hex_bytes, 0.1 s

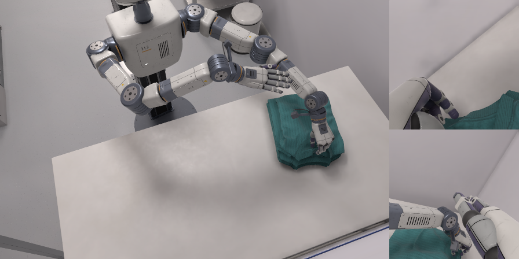R 215 950 688, 33 92 20, 94 -31 -14, 30, tips 55 104 74, 27 144 97, 5 154 102, -18 145 97, -40 123 85. L 479 1240 542, 5 98 -17, -29 18 94, 13, tips 15 -27 124, 15 -66 125, 7 -44 73, -10 -40 65, -22 -39 57. Base. Camera 1333, -3 89 46, 100 4 0

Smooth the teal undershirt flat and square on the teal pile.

800800800800800800B2A8008008008008008008008008008008008008008008008007F17DE8267F37F6E1780080080080080080080080080080080080080780280D800800800
